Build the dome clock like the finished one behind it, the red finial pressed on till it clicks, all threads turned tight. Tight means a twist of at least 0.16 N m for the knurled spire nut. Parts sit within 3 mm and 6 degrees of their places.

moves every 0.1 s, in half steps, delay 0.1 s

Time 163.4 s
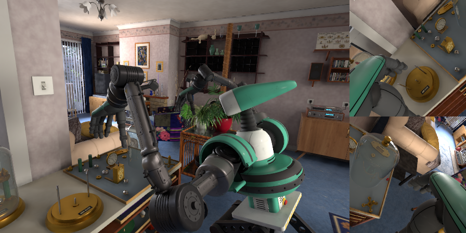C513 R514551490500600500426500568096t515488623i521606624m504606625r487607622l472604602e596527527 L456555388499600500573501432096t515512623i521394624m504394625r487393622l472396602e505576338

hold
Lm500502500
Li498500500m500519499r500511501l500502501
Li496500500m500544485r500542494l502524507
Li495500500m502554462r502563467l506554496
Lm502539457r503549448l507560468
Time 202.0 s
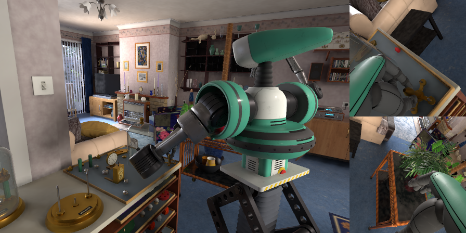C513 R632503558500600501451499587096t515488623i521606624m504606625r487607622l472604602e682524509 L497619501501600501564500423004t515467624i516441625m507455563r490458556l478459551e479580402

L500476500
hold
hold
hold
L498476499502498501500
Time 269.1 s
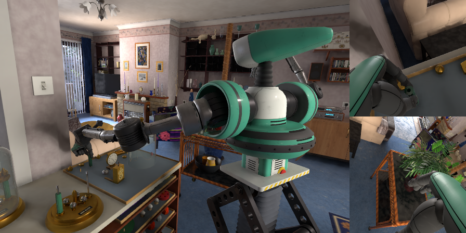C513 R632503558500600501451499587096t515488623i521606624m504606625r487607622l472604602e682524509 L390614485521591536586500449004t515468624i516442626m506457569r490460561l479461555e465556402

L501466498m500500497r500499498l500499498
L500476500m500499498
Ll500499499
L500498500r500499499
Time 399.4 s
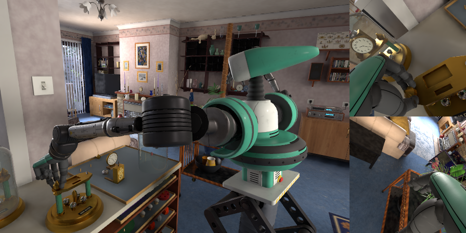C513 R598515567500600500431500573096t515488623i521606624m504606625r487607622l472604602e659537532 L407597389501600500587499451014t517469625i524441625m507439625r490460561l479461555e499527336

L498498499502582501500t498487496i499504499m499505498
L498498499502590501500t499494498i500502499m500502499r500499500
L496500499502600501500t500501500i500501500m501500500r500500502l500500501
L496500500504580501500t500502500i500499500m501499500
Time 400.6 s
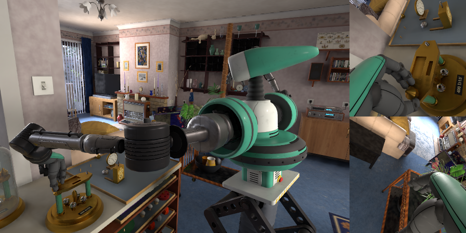C513 R597515567500600500431500573096t515488623i521606624m504606625r487607622l472604602e659537532 L406597389500600500531500405025t517474625i524434625m507434625r490460562l479461556e489541342

L503494499502410501500r500500502l500500502
L500496500502418501500m499500500r500500502
L497498501500422500500l500500501
L497498501500424500500l500500501
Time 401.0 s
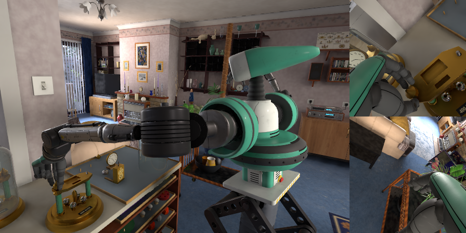C513 R598515566500600500431500573096t515488623i521606624m504606625r487607622l472604602e659537532 L407596389500600500583500444025t515474625i524433625m506434625r490460565l479461559e498532336

L498498499502424501500
L501500498502420501500
L500502500500412500500e475514514
L500502500500404500500t500494500i500505500m500505500
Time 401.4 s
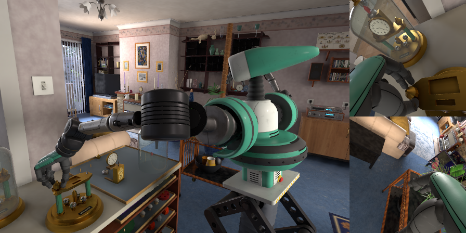C513 R598515567500600500431500573096t515488623i521606624m504606625r487607622l472604602e659537532 L407596389500600501600500499025t515474625i524433625m506434625r490460566l478461559e498525338

L498500499499394502500
L501502498498430499500t500495500i500505500m500505500
L501502498498516499500t500496498i500500499m500500499
L501500498500582500500t501491497i499502499m500503498r500500498l500500498
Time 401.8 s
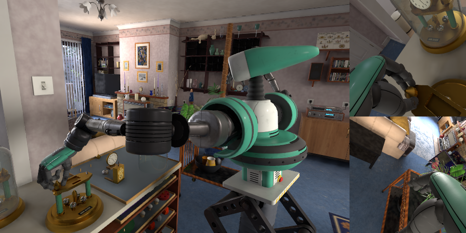C513 R597515567500600500431500573096t515488623i521606624m504606625r487607622l472604602e659537532 L407597389500600501587500550017t515470625i524439625m506438626r490460566l478461559e489533342

L501498496501598498500t501485495i499504498m500505497r500500497l501500497
L500496496501594498500r500500497
L497496497502586501500t498486496i499506498m500507497r500500497l501499497
L496494499501578503500t498487496r500500497
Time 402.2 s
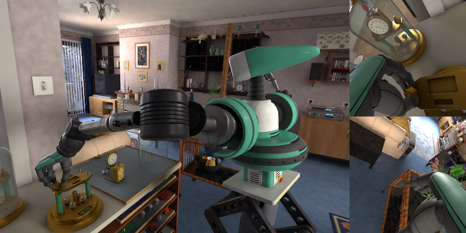C513 R598515567500600500431500573096t515488623i521606624m504606625r487607622l472604602e659537532 L407597389501600500599499483015t518468624i523439624m506438625r490460563l479461556e497525338

L494494498501576503500r500500497l500500498e501538487
L496496499502578501500r500500497l500500498
L496496499502582501500
L496498500502588501500t498491498i500503500m500504499
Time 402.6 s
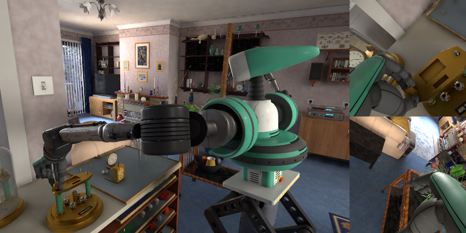C513 R598515567500600500431500573096t515488623i521606624m504606625r487607622l472604602e659537532 L407597389501600500574499432014t518468624i523439624m506438624r490460559l479460553e498531336

L496498500504596501500t500499500i500501500m500501500r500500501l500500501
L497498501504578501500t500501500i500499500m500499500
L497498501502500501500t499501500i500498500m500498500
L497498501500428500500t499501500i500498500m500497500
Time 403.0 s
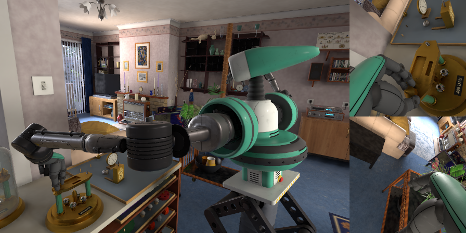C513 R598515567500600500431500573096t515488623i521606624m504606625r487607622l472604602e659537532 L407597389500600500528500404018t519471625i523439625m506438625r491460560l479460554e490540341

L500496500500408500500t498501500
L499494502502414501500t499501499
L497496501502418501500
L497498501502422501500r500500501l500500501
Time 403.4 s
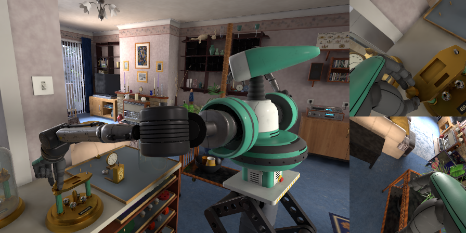C513 R598515566500600500431500573096t515488623i521606624m504606625r487607622l472604602e659537532 L407596389500600500580500440021t518472624i523437625m506435625r491460560l479460554e497532336

L498498499500426500500
L500500500500420500500e490496509
L500500500500410500500
L498500499502402501500t498497500i500502500m500503500r500500505l501501505e463538518
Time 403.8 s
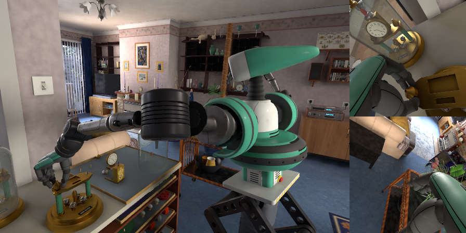C513 R598515567500600500431500573096t515488623i521606624m504606625r487607622l472604602e659537532 L407596389500600501600500494022t517473624i523437625m506435625r491460561l478460555e498525338

L501502498500394500500i500503500m500504500
L501502498500418500500t498497500
L501502498498498499500i500499500m500501500
L501500498498572499500t500492498i499502499m500503498r499499498l500499498
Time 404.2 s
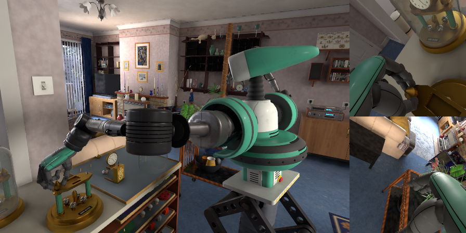C513 R597515567500600500431500573096t515488623i521606624m504606625r487607622l472604602e659537532 L407597389500600502586499551017t515471624i524439625m506438625r491460566l479461560e489534342

L503496497500596500500t501486496i499505498m500505497r500500497l500500497
L501496496500596500500r500500497
L497496497500588500500t499487496i499507498m499508497r500500497l501500497
L496494499502580501500r500500497
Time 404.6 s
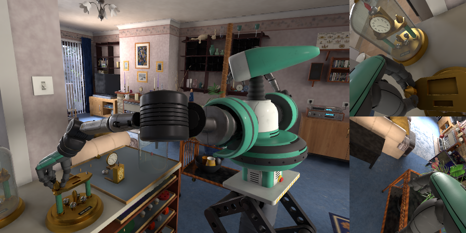C513 R598515567500600500431500573096t515488623i521606624m504606625r487607622l472604602e659537532 L407597389501600500599499486015t517468624i523439624m506438624r490460563l479461557e497526338

L496494499502576501500r500500497l501499498
L497496497502578501500i499505499m500506498r500500497l500500498e494552489
L496496499502580501500
L496498499502586501500t498491498i500504499m500504499l500500499
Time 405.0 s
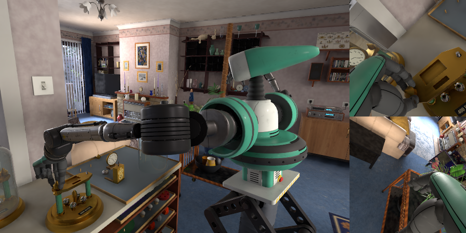C513 R598515567500600500431500573096t515488623i521606624m504606625r487607622l472604602e659537532 L407597389501600500576499434014t518469624i523440625m506439625r490460559l479460554e498531336

L496498499502596501500t499497499i500501499m500501499r500500501l500500501
L497498501504588501500t500501500i500500499m500499500
L497498501504516501500t499501500i499499500
L497498501500438500500t499501500i500498500m500498500
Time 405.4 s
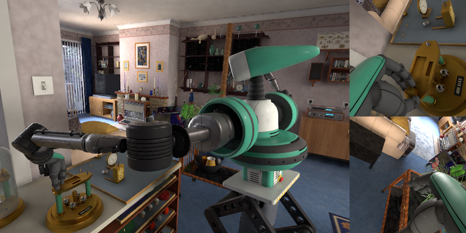C513 R598515567500600500431500573096t515488623i521606624m504606625r487607622l472604602e659537532 L407597389500600501527501404017t519471624i523439624m506438625r491460560l479460554e490540341

L500496500500410500500t498500499m500497500
L500494500502414501500i500498500m500498500
L498496499502420501500i500499500
L497498501500424500500
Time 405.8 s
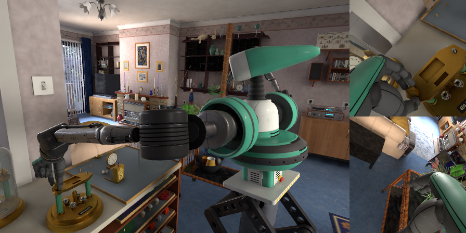C513 R598515566500600500431500573096t515488623i521606624m504606625r487607622l472604602e659536532 L407596389500600500578500437021t517472624i523437625m506436625r491460560l479460554e497533336

L497500501500426500500
L500500500500422500500
L501500498500414500500t500499500e483510511
L500500500502404501500t498500501i500499501m501501501r499500506l500501505
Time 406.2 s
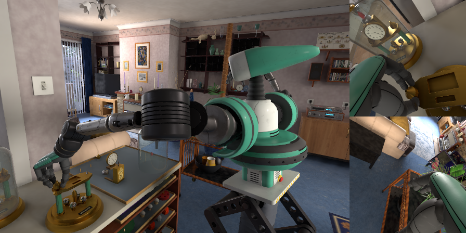C513 R598515567500600500431500573096t515488623i521606624m504606625r487607622l472604602e659536532 L407596389501600500599499489021t517472624i523437624m506436625r491460560l479460554e498525337

L498500499500396500500t498498501i500502501m501504501
L499502497498400499500t498497500m500504500l500500504
L501502498498472499500t499495500i500503500
L503502499498556499500t500495498i500501499m500503498l501500500
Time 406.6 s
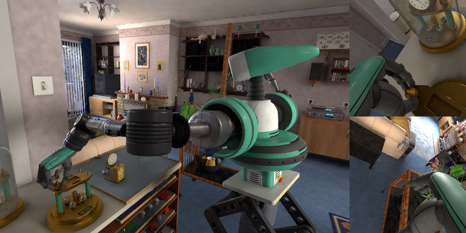C513 R598515567500600500431500573096t515488623i521606624m504606625r487607622l472604602e659537532 L407597390500600501585500553018t515471624i523438626m506438626r490460566l478461560e489534342

L503498497500594500500t501489497i500503498m500505497r500499497l501500498
L501498496501596498500t500485495i499505498m500507497r500500497
L499496497500590500500r500500497l501500497e529490481
L497496497502582501500t498488496i499506498m499509497r500500497
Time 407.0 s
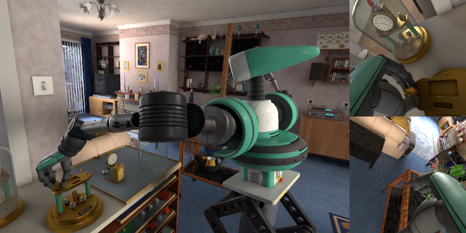C513 R598515567500600500431500573096t515488623i521606624m504606625r487607622l472604602e659537532 L407597389501600500600499491014t517468624i523439625m507438625r490460563l479461558e496526338

L496494499502576501500m499508497l501499497
L496494499502576501500t498487496r500500497
L496496499502580501500l500500498
L496498499502584501500t498488497i500504499m500506498r500500498l500500498
